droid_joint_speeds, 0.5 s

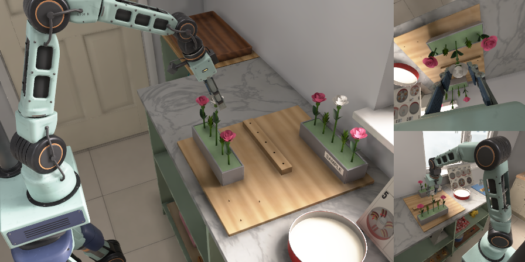R joints -31 17 -26 102 5 44 7, 572 72 268, 33 -2 -94, 5 100 0, 47. Torso joints 398. Base. Camera 157 -936 1042, 25 73 -64, 93 -36 -6

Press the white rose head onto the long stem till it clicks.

[0.02, 0.04, 0.02, 0.05, 0.03, -0.09, -0.02, 0.72, 0.000, 0.000, 0.000, 0.000]
